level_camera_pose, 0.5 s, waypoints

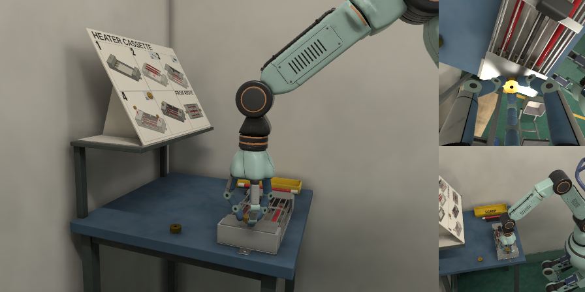R 73 275 663, 0 100 0, 90 0 -44, 22, tips 0 -19 146, 16 9 145, -17 10 146. Base. Camera 345, 1 18 98, 100 -3 0
R518569416500600500590500456022t500500500i500500500m500500500 B500500500

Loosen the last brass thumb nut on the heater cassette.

R518569416500600500543500410033t500495500i504503500m495503500
